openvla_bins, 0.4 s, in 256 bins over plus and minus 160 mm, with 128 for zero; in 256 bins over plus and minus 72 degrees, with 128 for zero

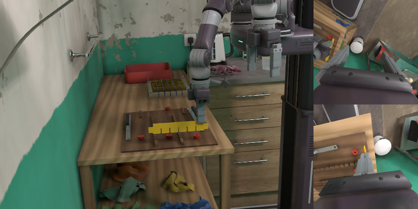R 162 53 1343, 5 95 30, 7 29 -95, 2. L 321 -105 1113, 6 95 31, 41 25 -88, 94. Base. Camera 571, -6 -95 -30

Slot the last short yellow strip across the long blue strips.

126 96 178 128 128 128 0 128 128 128 128 128 128 255 128 128 128
